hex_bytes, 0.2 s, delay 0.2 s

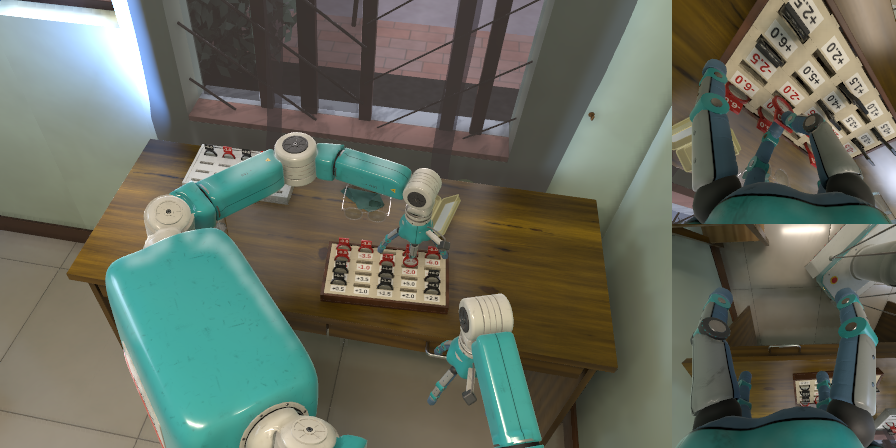R 239 1016 519, 0 100 0, -53 0 85, 126, tips 0 -73 123, 72 0 123, 0 72 123, -72 0 123. L 186 1114 902, 0 100 0, -12 0 -99, 0, tips 0 5 123, 78 0 121, 0 -8 124, -75 0 122. Base. Camera 1197, 0 75 67, 100 0 0

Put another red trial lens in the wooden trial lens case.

8008008008008008000008008008008008008008008008008008008007FD7F9844800800800FFA800800800800800800800800800800800800800800800
